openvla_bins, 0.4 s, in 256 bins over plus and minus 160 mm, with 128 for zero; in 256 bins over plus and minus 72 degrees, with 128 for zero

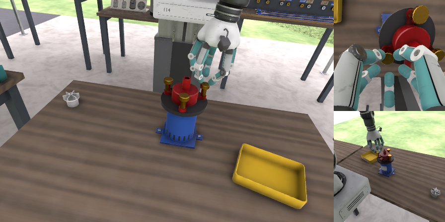R 109 -97 570, -19 79 58, -45 -59 67, 33, tips 0 -25 146, 24 -8 146, 14 20 146, -15 20 146, -24 -8 146. Base. Camera 475, 7 -79 -60

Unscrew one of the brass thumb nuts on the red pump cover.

128 132 131 128 128 128 55 128 128 128 128 128 128 128 128 128 128 128 128 128 128 128 128 128 128
